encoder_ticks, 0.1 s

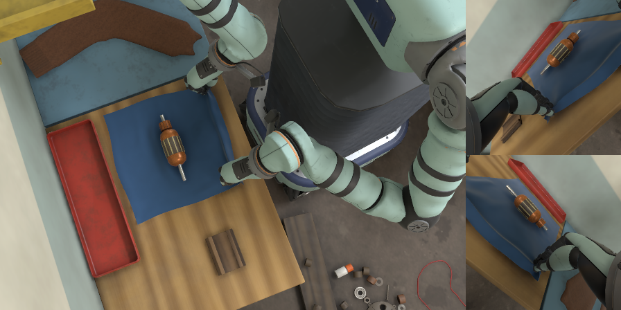R joints 113 20 -129 124 -161 81 -46, 381 -60 28, 0 0 -100, 99 -15 0, 0, tips 12 33 106, 18 40 105, 2 42 106. L joints 18 28 -32 128 41 -106 72, 409 137 29, 0 0 -100, -99 15 0, 0, tips 13 -33 106, 19 -42 106, 4 -41 106. Torso joints 234. Base. Camera 507 311 1174, -10 -18 -98, -88 47 0
3330,2273,577,3456,216,2964,1519,0,12,33,106,18,40,105,2,42,106,2248,2372,1690,3501,2519,839,2864,0,13,-33,106,19,-42,106,4,-41,106,234,0,0,2048

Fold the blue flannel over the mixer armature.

3333,2274,580,3456,220,2963,1516,0,13,47,102,17,34,102,3,37,104,2249,2370,1691,3502,2523,832,2866,0,13,-47,103,17,-34,103,4,-37,104,234,0,0,2048
